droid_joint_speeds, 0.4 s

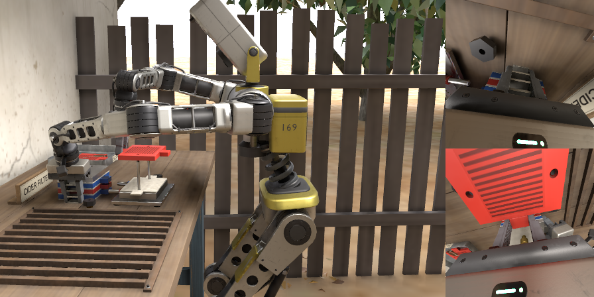R joints 105 3 -92 81 97 -90 85, 444 59 149, 14 -1 -99, 11 99 0, 35. L joints 91 20 -106 54 112 -73 -67, 578 124 14, -3 -21 -98, 99 -12 0, 31. Torso joints 340. Base. Camera 164 1500 461, -2 -98 -21, -100 2 0

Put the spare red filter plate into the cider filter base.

[-0.03, 0.00, -0.02, 0.02, -0.02, 0.02, 0.02, 0.77, 0.00, 0.00, 0.00, 0.00, 0.00, 0.00, 0.00, 1.00, 0.000, 0.000, 0.000, 0.000]
